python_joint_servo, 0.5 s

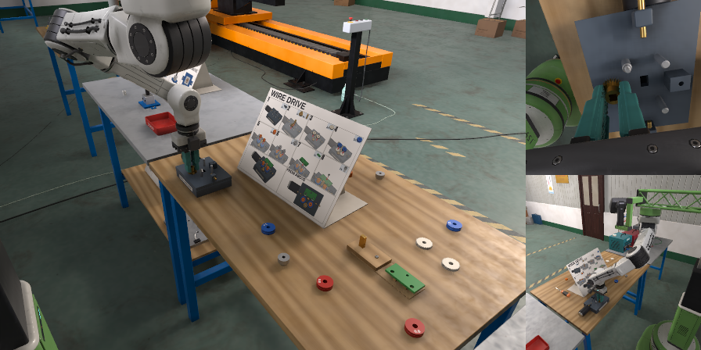R joints -111 87 129 98 -79 -52 96, 481 362 70, 0 0 -100, 100 2 0, 17. Torso joints 599. Base. Camera 94 -662 695, 46 72 -52, 84 -54 0
arm.servo_j([-1.933, 1.510, 2.258, 1.713, -1.376, -0.908, 1.676])
arm.gripper.move(0.017)
torso.move(0.599)
base.move(0.000, 0.000, 0.000)

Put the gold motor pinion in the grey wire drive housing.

arm.servo_j([-1.955, 1.466, 2.225, 1.700, -1.342, -0.946, 1.690])
arm.gripper.move(0.032)
torso.move(0.596)
